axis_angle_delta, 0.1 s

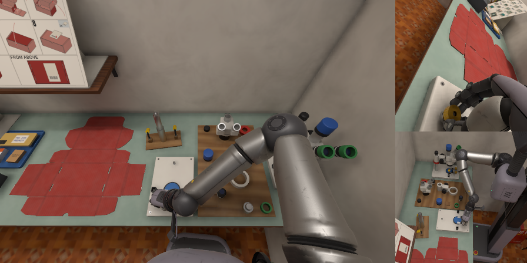R 248 141 46, 0 0 -100, 32 95 0, 16, tips 11 24 104, 20 52 105, 5 53 105, -8 34 54. Base. Camera 124 4 685, 59 5 -81, 8 -100 0

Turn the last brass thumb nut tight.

position: 0.1 0.0 0.0; rotation: 0.00 0.00 -1.00 35.4; gripper: 0.1; thumb: 0.3 1.6 -0.5; index: -0.1 -0.7 -0.2; middle: 0.0 -0.6 -0.2; ring: 0.0 0.0 -0.1
base: 0.0 0.0 0.0
